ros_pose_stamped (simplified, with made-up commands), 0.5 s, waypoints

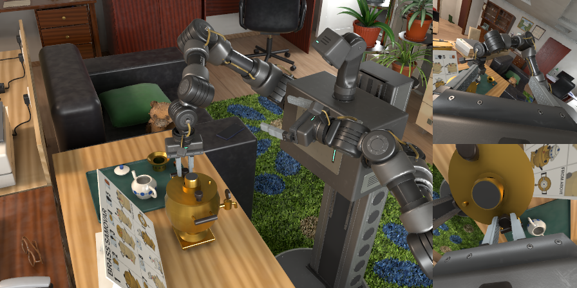R 525 -169 227, 0 0 -100, 94 -34 0, 24. L 362 60 503, 25 -97 -7, -93 -26 28, 110. Base. Camera 1052 829 1094, -45 -70 -56, -84 54 1
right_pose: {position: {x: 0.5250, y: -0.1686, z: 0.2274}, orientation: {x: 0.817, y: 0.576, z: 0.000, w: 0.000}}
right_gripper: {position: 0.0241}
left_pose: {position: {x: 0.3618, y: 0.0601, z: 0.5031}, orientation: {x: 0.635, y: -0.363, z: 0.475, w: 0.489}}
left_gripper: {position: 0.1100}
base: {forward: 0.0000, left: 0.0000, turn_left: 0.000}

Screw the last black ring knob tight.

right_pose: {position: {x: 0.5251, y: -0.1684, z: 0.2273}, orientation: {x: 0.989, y: 0.146, z: -0.001, w: 0.000}}
right_gripper: {position: 0.0071}
left_pose: {position: {x: 0.3618, y: 0.0599, z: 0.5032}, orientation: {x: 0.635, y: -0.363, z: 0.475, w: 0.489}}
